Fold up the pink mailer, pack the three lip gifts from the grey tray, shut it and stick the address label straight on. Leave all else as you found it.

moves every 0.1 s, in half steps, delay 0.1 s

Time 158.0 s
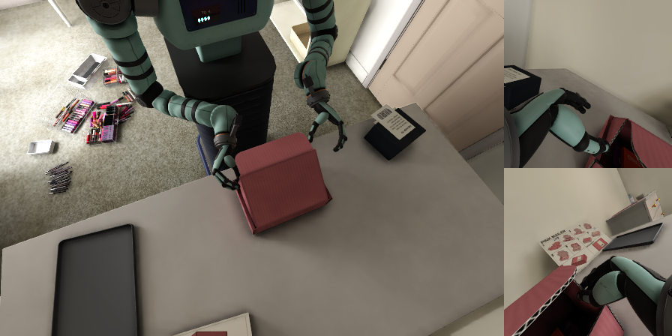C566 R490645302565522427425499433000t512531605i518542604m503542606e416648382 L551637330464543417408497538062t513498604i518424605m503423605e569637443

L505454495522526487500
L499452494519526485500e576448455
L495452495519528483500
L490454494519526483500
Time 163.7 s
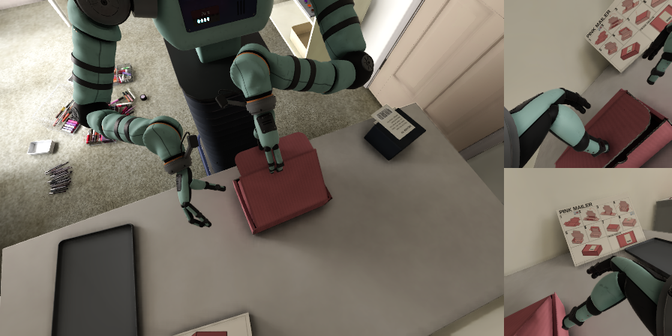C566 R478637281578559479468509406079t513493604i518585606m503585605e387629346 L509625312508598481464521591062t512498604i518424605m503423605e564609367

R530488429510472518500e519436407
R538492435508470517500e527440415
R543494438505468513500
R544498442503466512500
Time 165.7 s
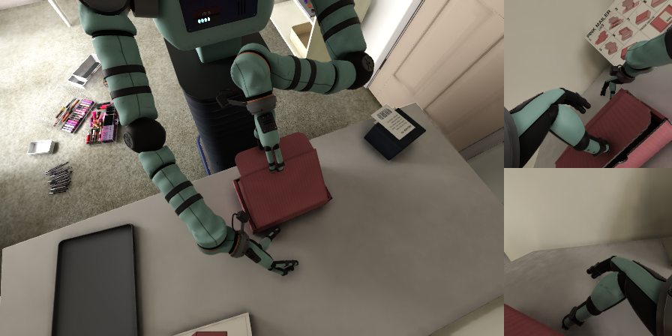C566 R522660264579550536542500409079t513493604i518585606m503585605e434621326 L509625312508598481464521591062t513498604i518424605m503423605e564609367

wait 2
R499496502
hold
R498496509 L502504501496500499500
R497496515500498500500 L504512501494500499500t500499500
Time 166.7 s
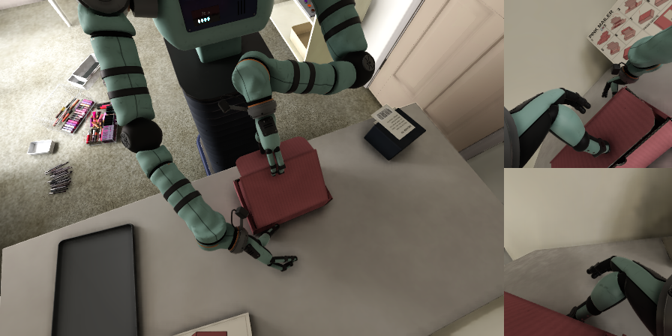C566 R521660267578550537543500410078t512495605i518585606m503585605e431623327 L511630311510596474463528589063t513499604i518424605m503423605e566610369

L510520483491500496500
Rt500497499 L511520479493500496500t499495501e513480495
Rt500495499 L511518477493500497500t500493501
L511518477t500491501
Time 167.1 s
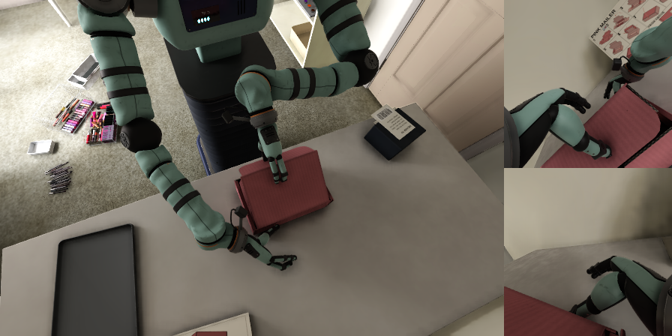C566 R521660267578550537543500410075t513497605i518585606m503585605e431622327 L513635307513594469463534587067t512503604i518424605m503423605e568607368

Rt500493498 L508518484494500499500t501490501
Rt500492498 L506518490493500497500t501490500
Rt500492498 L501522498495500497500t501491500
Rt500491498 L499524504t501492500
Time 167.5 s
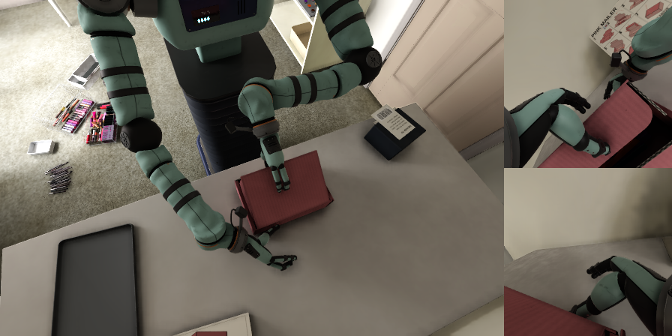C566 R521660267578550537543500410076t513497605i518585606m503585605e431622327 L514639304514593466464537586062t512498604i518424605m503423605e568607369

Rt500491497 L496524511
Rt500490497 L495522514500500500500
Rt500490497 L495518514502500501500
L496514511t501497501e500500500
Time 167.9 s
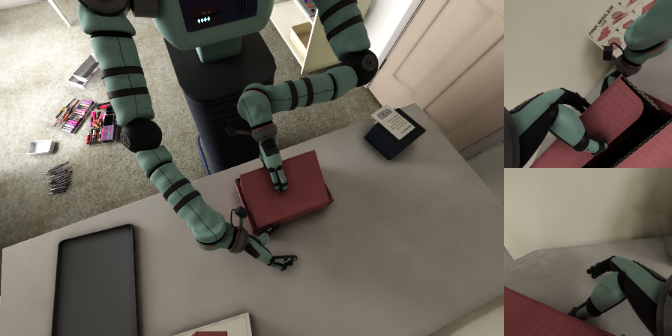C566 R521660267578550537543500410079t513494604i518585606m503585605e431622327 L513644306514593466464537586059t512495604i518423605m503423605e568610370

L497508507t502498501m500502501
hold
L500502502502500501500i499503501m501504501
Lt502496500
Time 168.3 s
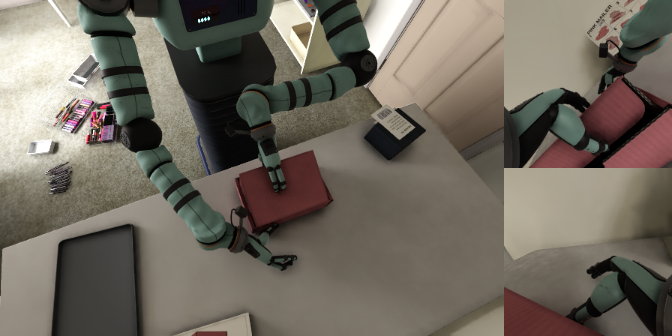C566 R521660267578550537543500410080t512493604i518585606m503585605e431622327 L513646307514593466464537586063t512497605i518422605m503421605e568610370

Lt501497500i500505501m500502500
Rt500494498 Lt500496500
L499500504509500504500t500498500i500501500m500501500
L497500507518502508500t500499500i500499500m500499500
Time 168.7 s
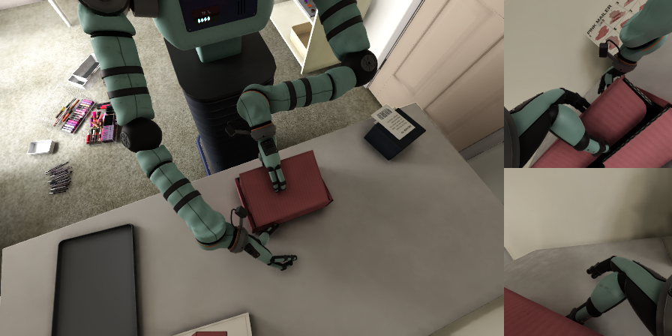C566 R521660267578550537543500410080t512493604i518585606m503585605e431622327 L513646307514593467464536586065t512499605i518422605m503421605e568610370

Rt501494498 L498500509527504510500t500499500
Rt501495498 L498498511531504511500
Rt501496498 L499498513534504513500e508480492
Rt501498499 L496500511536504514500m500503501
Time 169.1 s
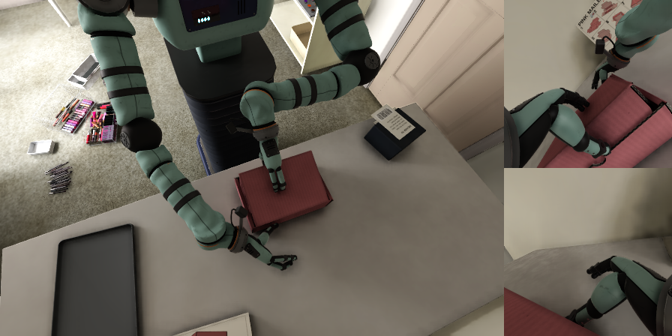C566 R521660267578550537543500410081t513491603i518585606m503585605e431623327 L512646309507599484465517592068t512499604i518419605m503418604e569607369

Rt501501501 L496502509536504514500i500503500m500504501
Rt500503502 L498504509532502513500
Rt499504502 L498506509527500510500m500505501
L497508507520500508500i500499500
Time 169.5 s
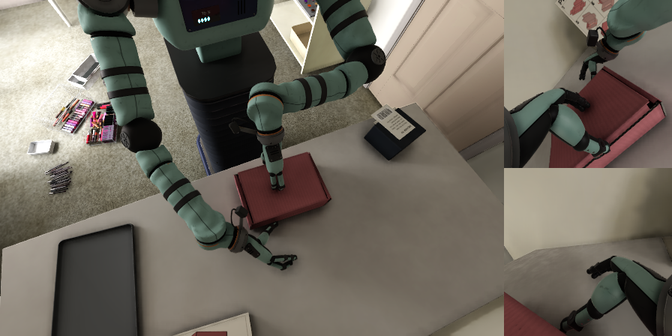C566 R521660267578550537543500410081t513491604i518585606m503585605e431623327 L512647311497600508466491594065t512498604i518422605m503419605e570605368

L497510507512500505500i500499500m500504500
R498494500 L499510504507500503500
R485490489498502500500
R470486476498504500500 L499506506502500501500m501504501
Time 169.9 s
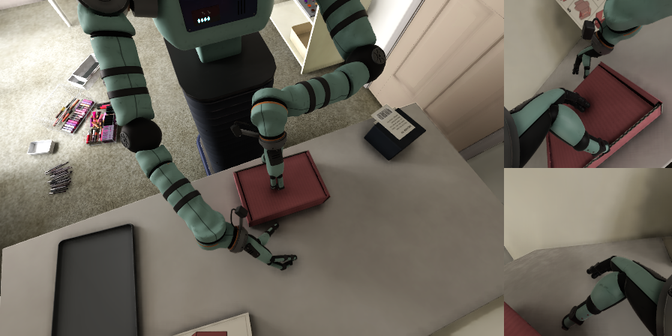C566 R520660267578550537543500410079t513493604i518585606m503585605e430622327 L512648312494599515466484593065t512498604i518421605m503420604e569605368

R458476469499504502500 L508492506499500504500
R453462466499502504500 L518474506494500508500
R457446473496498509500 L526456504490498511500m500500501
R461434483493494514500 L528450506490498511500t500501500m500498500
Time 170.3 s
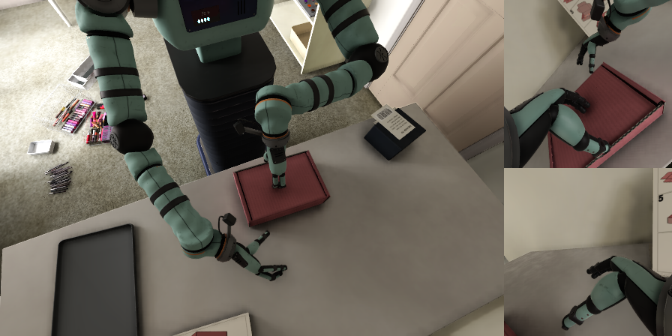C566 R511654259578553535541500409079t513493604i518585606m503585605e423619323 L514644312491599511467486593063t512498604i518421605m504424605e574604371

R467432489493492514500 L528452506490498509500
R473440492495492512500 L524460505490498509500
R485464495497494507500 L513476503t500501500
R494486501 L505490503498500500500
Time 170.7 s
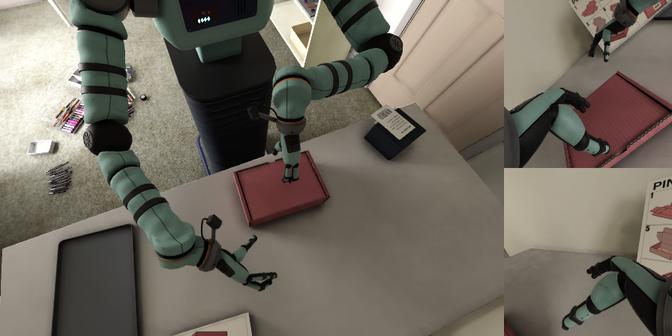C566 R505642256570561536546500411079t513493604i518585606m503585605e417612318 L519635313484599504466491594065t512499605i518421605m504422605e580601374

R499496502
hold
R501496504498500500500t500503500m500496500 L503498505498500500500t500497500i500505500m500503500
R498494509494494501500t500508500i500494500m500491500 L521496518493502506500t501492500i500510500m500508500
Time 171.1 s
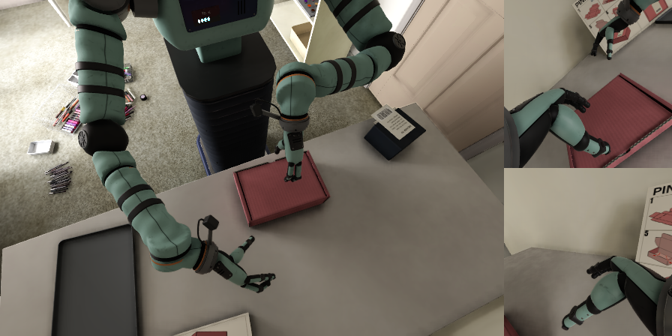C566 R504642256570562537547500411079t513493604i518585606m503585605e416612318 L520635313484599503466492594065t512499605i518421605m504422605e581601375

R495492514491486504500t500511500i500490500m500487500 L541492533488502511500t500488500i500513500m500512500
R492492520485478508500t500510499i500491499m500487500 L563490551481502517500t500498500i500502500m500501500
R491490525481474509500t500510499i500491499m500490500 L578488562476504522500t500493500i500505500m500502500
R490490527480472509500t500505500i500491500m500495500 L586488568474504522500t500498500m500504500
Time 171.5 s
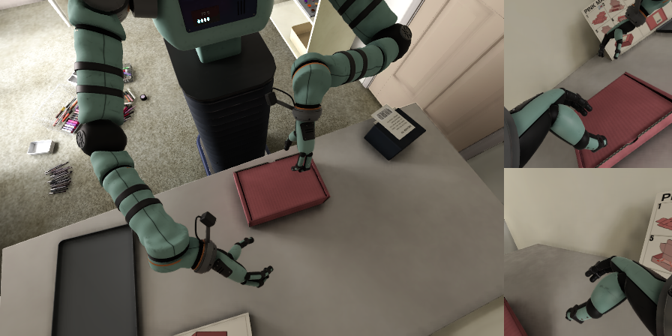C566 R503641259563567539557494418055t513505604i518575605m504571605e415611318 L530634320474596492468499595049t513491605i518431605m504429605e595603396

R488490528478472511500t500505500i500495500m500497500 L586490570473504523500t500496500m500505500
R488490528480472511500i500499500m500499500 L586490568473504523500t500499500i500501500m499500500
R488490526480470511500t500510500i500496500m500497500 L586490568473504523500t500493500i500504500m500501500
R488492526480470509500t500501500i500498500m500499500 L586490568473504523500t500499500i499500500m500502500
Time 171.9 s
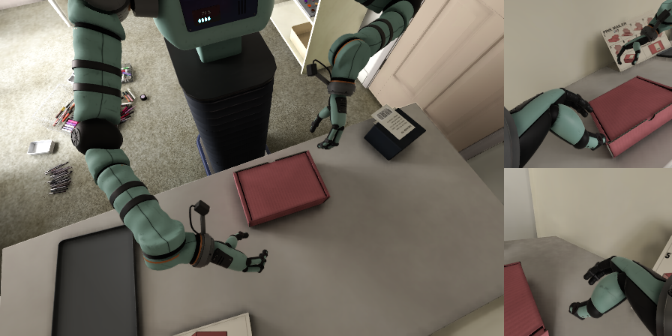C566 R500640265549578539574487434044t513511604i518569605m504567605e413610317 L548631335458587474470513595042t513488605i518435605m504432605e605594432

R488492526480470509500t500507499i500493499m500497499e492488494 L586490566474502521500t500497500i500502500
R486492526480470511500t500497500i500501500m500501500 L584496567475498514500t500502500i500498500
R486490526480472511500i500501500 L582502567474494504500
R488490528480472509500 L580508567476488493500
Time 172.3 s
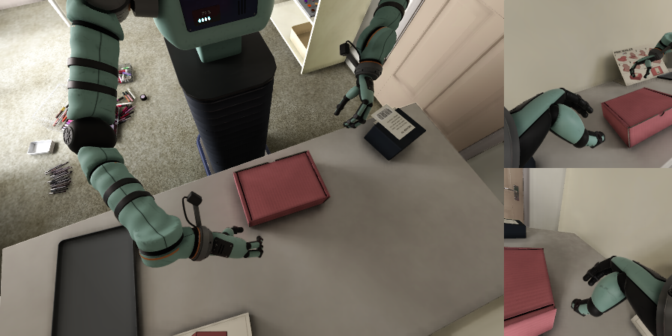C566 R497639270534587535588484454038t513515604i518565605m504566605e410608316 L566630349448575459468528591038t513486605i518436605m504435605e601582458

R488490528480470509500i500501500 L578514568476482487500
R486490528480470511500 L580518569477478481500
R486492526480472511500 L582520569478476478500
R486492526480472511500 L580520569480476478500
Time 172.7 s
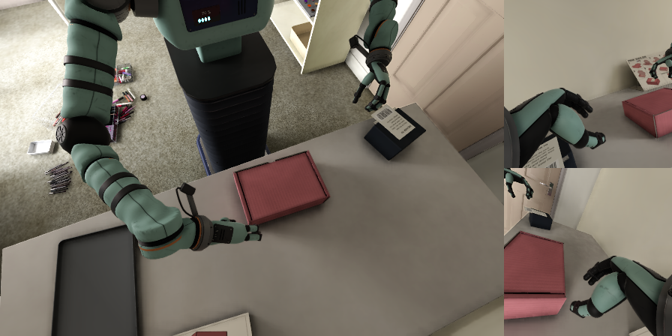C566 R494638275520594526596486477042t513512604i518567605m504567605e408606316 L583633363462571440462547580039t512487605i518435605m504435605e588590478

R488492528480470509500 L578520568480476478500
R488492528481470509500 L577522566478476478500
R486494528482472510500 L574522563478476478500
R486494526480472511500 L561526551478480478500
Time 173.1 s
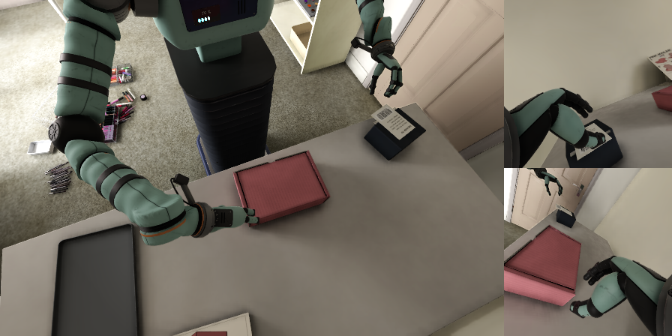C566 R491637281509599514600491501042t513512604i518567605m504567605e406604315 L601637377485565425459565564039t512487605i518435605m504435605e572600488

R488492526481472509500 L546532538476484477500
R489492521485478508500 L526538516475488479500
R490496517487484507500 L508540498475494481500
R494498510493490504500 L495538489477498483500
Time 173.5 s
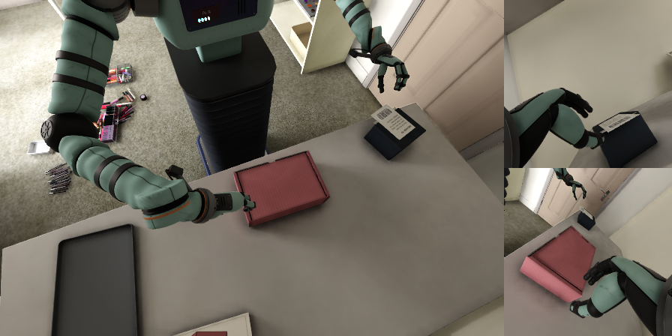C566 R488636285501600501598499520042t513512604i518567605m504567605e404603315 L610645383503551414465581547039t512487605i518435605m504435605e562617484

L491530488483498488500
R499496502 L494514491490498492500
hold
L499498502
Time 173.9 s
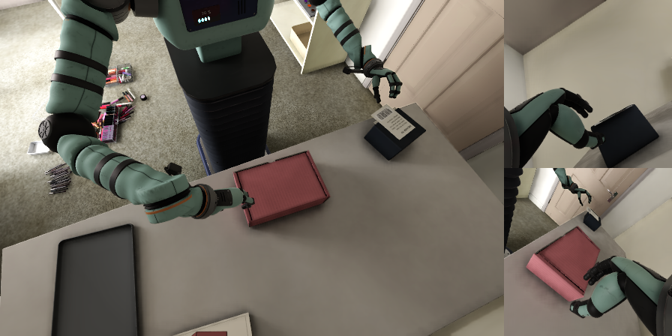C566 R488636286500600500597500523042t513512604i518567605m504567605e404603315 L610650380508541409472589537039t512487605i518435605m504435605e558624479

hold
L498498500t500497500i500502500m500503500
L493496489t500495500i500505500m500505500
L489496480t500495500m500505500
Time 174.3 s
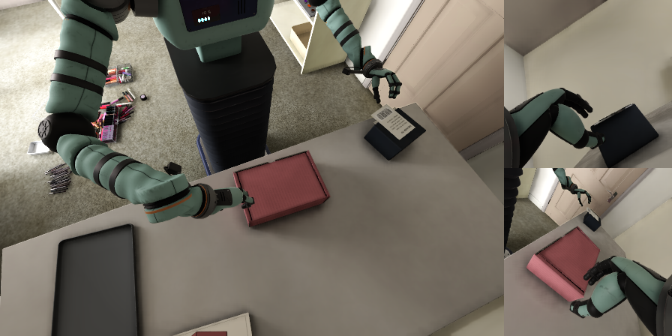C566 R488636286500600500597500523042t513512604i518567605m504567605e404603315 L609650380508541409472588537037t513486605i518435605m504436605e559624478

L485496473t500495500i500504500m500505500
L484496469t500495500i500504500m500505500e494518483
L484498469t500495500i500504500m500505500e495518481
L484498469t500495500i500504500m500505500e498514482
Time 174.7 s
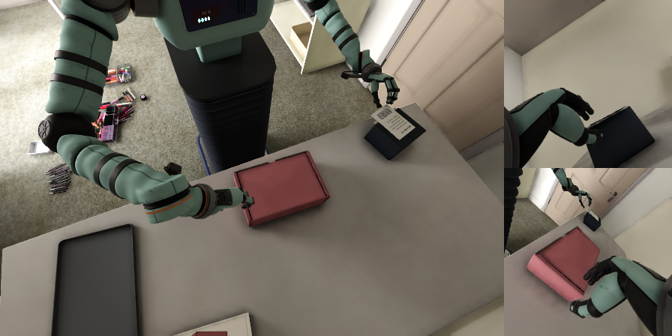C566 R488636286500600500597500523042t513512604i518567605m504567605e404603315 L607650373508541409472588537025t513480605i518441605m504443605e558628475

L485496473t500495500i500504500m500505500e498512484
L488496476t500495500i500504501m500505500e499510486
L493496487t500495500i500504500m500505500e500506492
Lt500495500i500505500m500505500e501502498
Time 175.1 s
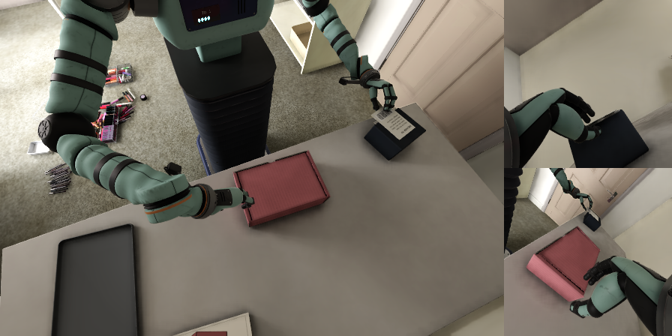C566 R488636286500600500597500523042t513512604i518567605m504567605e404602315 L604650367508541409472588537014t513474605i518446606m504449605e557630472

Lt500494500i500506500m500505500
Lt500494500i500505500m500506500
Lt500494500i500506500m500500499
Lt500497500i500506500
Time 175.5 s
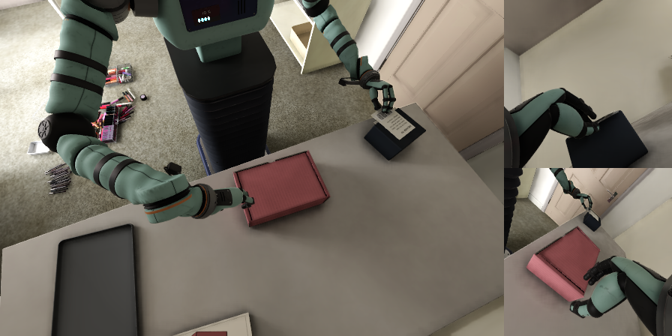C566 R488636286500600500597500523042t513512604i518567605m504567605e404603315 L604650367508541409472588537004t513469605i518452606m504452607e557630472

L498500500t500498499m500502498
L498498500t500492497i499505498m500507498
Lt502484493i499508495m500510497
Lt503479491i499511494m500511496
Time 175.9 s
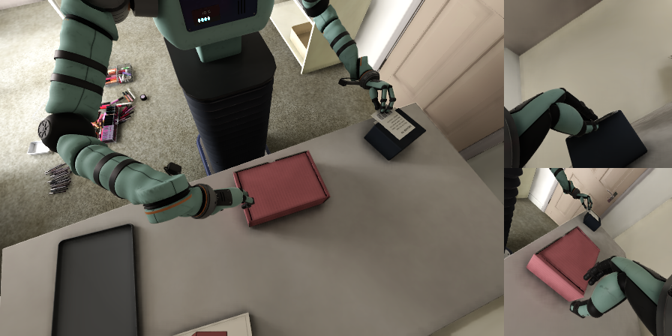C566 R488636286500600500597500523042t513512604i518567605m504567605e404603315 L604650367508541409472589537000t513466605i518456606m504452606e557630472

Li499511494
Lt503482492m501511495
Lt503483492
hold
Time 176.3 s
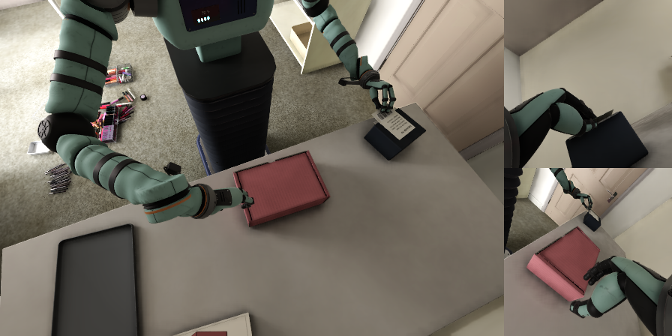C566 R488636286500600500597500523042t513512604i518567605m504567605e404603315 L604650367508540409472589537000t513463604i517455605m504452606e557630472

hold
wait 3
L497494505
L497486507
L496474509
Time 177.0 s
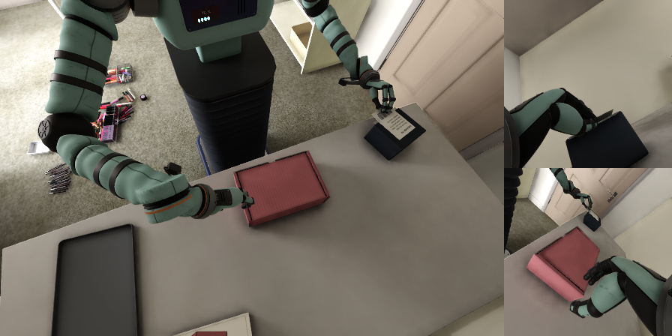C566 R488636286500600500597500523042t513512604i518567605m504567605e404603315 L604649367508541409472589537000t512463604i517455605m504453606e557629473

L497462513
L501450512502502501500t502485493i500513494
L509444510505502505500
L519434510508500508500
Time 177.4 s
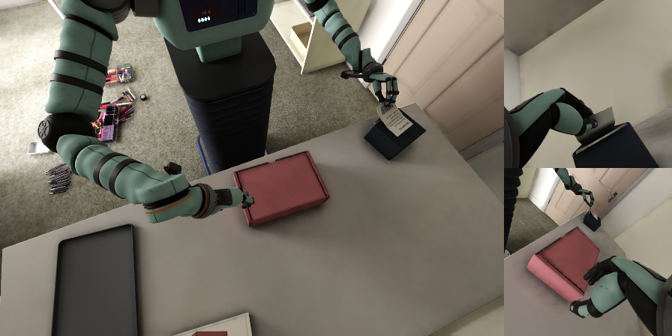C566 R488636286500600500597500523042t513512604i518567605m504567605e404603315 L604641369507542410471588539000t513462603i517455605m504455605e560624478

L520428508512500509500
L506432499514502509500
L485442487512504509500
L454462472505508505500
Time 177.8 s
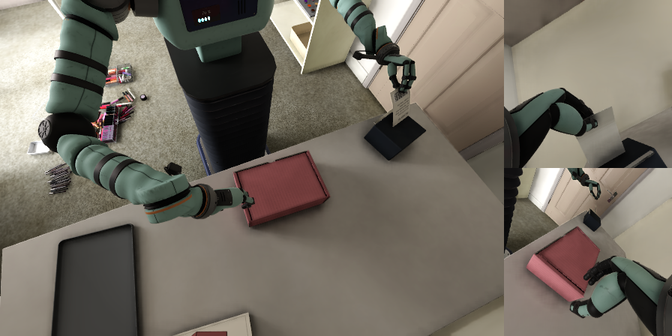C566 R488636286500600500597500523042t513512604i518567605m504567605e404603315 L607627370503551414466581548000t513462603i517455605m504455605e569612483

L430478457500510502500
R498498500 L418488450498510499500
L413492447498512499500
L411492445498512499500
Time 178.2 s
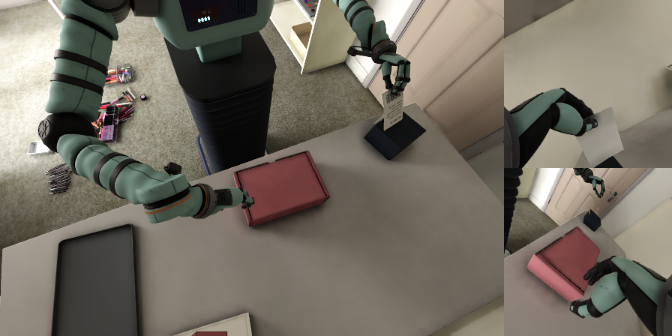C566 R488636286500600500597500523042t513512604i518567605m504567605e404603315 L592623360496552415468580551000t513462603i517455605m504455605e569618478

L411492445496512499500
L411492447496512499500
L411492447498514499500
L411494445498514499500
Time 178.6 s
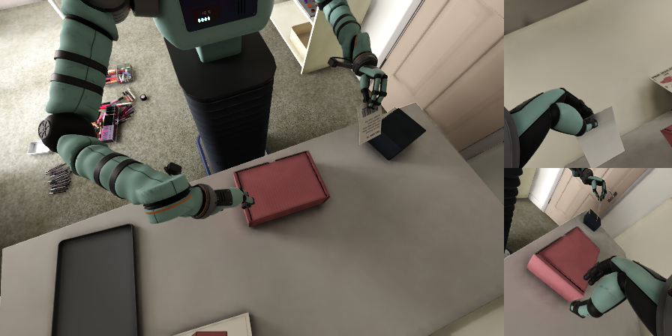C566 R488636286500600500597500523042t513512604i518567605m504567605e404603315 L572622347489550414473582551000t513462603i517455605m504455605e567628467

L411494445498512499500
L411492445498512499500
L411494445498512499500
L411496445496512499500e481534427
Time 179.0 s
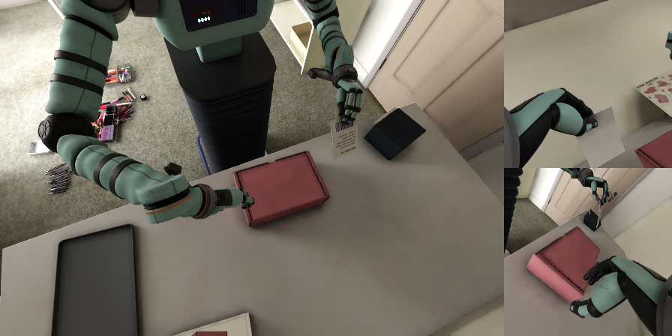C566 R488636286500600500597500523042t513512604i518567605m504567605e404603315 L553621334482549415478583552000t513462603i517455605m504455605e563637453

L411498445494510499500
L413506445494508501500t501486494
L413512445493506506500
L415516444491502506500
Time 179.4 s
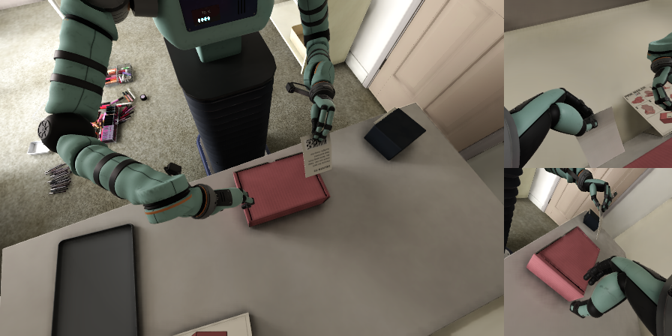C566 R488636286500600500597500523042t513512604i518567605m504567605e404602315 L534622322477545414481585549000t513462603i517455605m504455605e551645438

L417520446489500507500
L428524455491500506500
L443528466493500506500
L465532482
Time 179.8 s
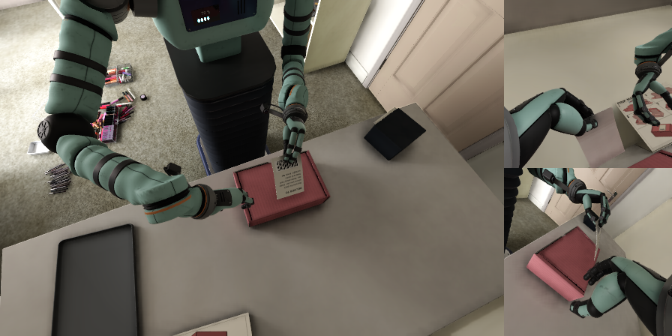C566 R487636286500600500597500523042t513512604i518567605m504567605e404602315 L518627310475538411477587543000t513463603i517455605m504455605e531648429

L482536494498500500500
L493536506
L497534513
L496534517
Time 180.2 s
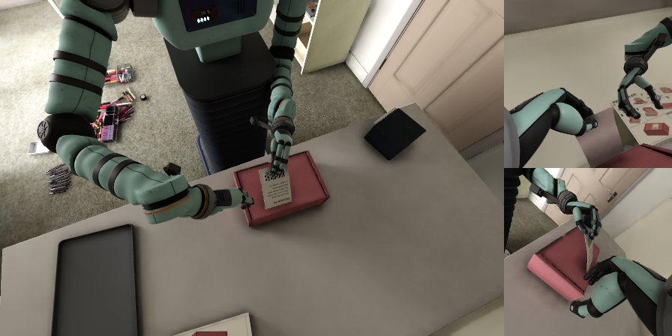C566 R487636286500600500597500523042t513512604i518567605m504567605e404602315 L514635309475536410476588542000t513463603i517455605m504455605e525648430

L496530517
L496528517e497500515
L495524515e503500512
L497518513e502500508
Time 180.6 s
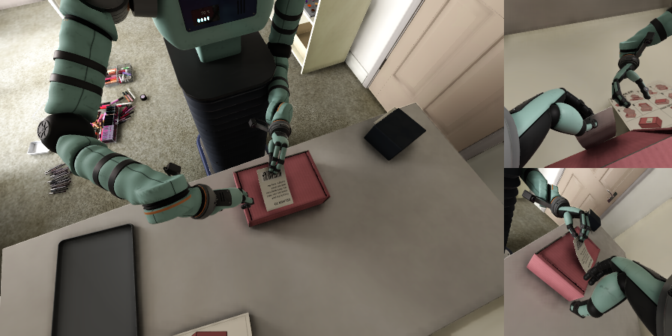C566 R487636286500600500597500523042t513512604i518567605m504567605e404603315 L512642312475536410476588542000t513463603i517455605m504455605e524648434

L500512510e501500506
Le502500501
hold
hold
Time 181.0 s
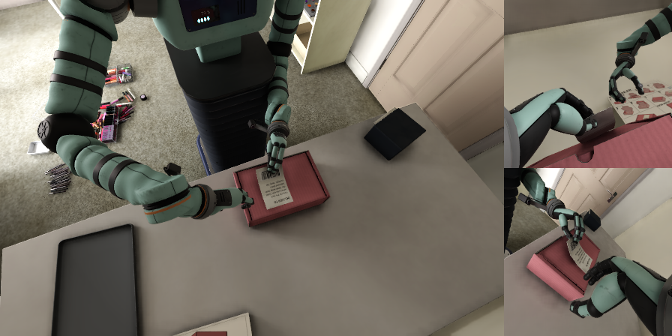C566 R487636286500600500597500523042t513512604i518567605m504567605e404602315 L512645313475536410476587542000t513463603i517455605m504455605e524648435

hold
hold
hold
hold
L501498504
